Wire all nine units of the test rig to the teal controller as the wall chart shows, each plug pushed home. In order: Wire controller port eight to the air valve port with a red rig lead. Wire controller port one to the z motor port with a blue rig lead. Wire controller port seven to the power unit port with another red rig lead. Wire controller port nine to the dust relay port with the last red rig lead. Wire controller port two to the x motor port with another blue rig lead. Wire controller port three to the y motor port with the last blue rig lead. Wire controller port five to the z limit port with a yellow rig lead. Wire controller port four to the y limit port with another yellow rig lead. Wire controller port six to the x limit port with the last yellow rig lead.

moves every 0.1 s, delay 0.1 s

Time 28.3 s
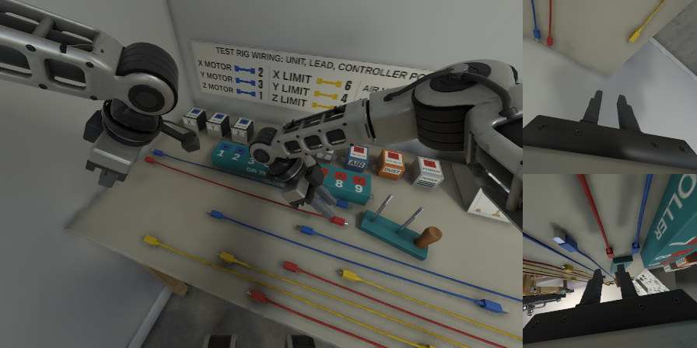C548 R544608318571564472537500593027e561536308 L435572311437577501501502400028e408499288 E500548

L499499498499500501500
hold
hold
hold
L498505507500501500500
L496510515500503501500
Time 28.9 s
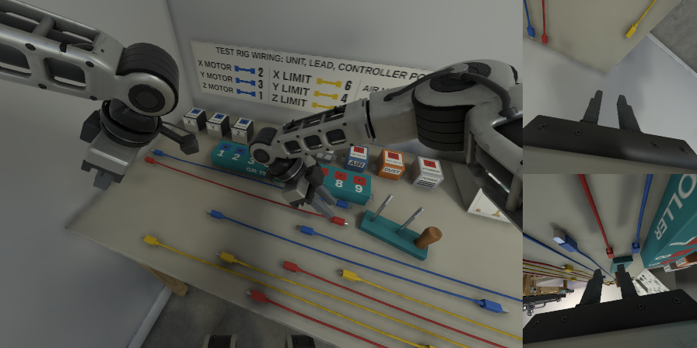C548 R544608318571564472537500593027e561536308 L434571310436576500501500400028e408499288 E500548

L492517525500505502500e506507508
L489522535501506503500
L487528544501508504500
L486532550501510504500
L486533553501511504500e507531515
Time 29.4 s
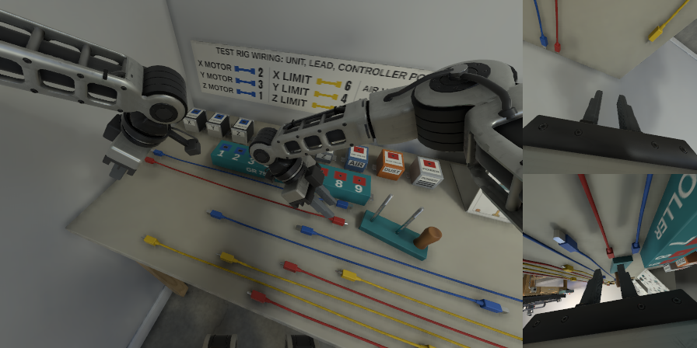C548 R544608318571565472537500593027e561536308 L429582325432573506491500400028e411505293 E500548

L485533553502511504500e504540514
L485534553502511505500e503543511
L486533552502511505500e507544510
L487530547501510504500e508539507
L489525540501508503500
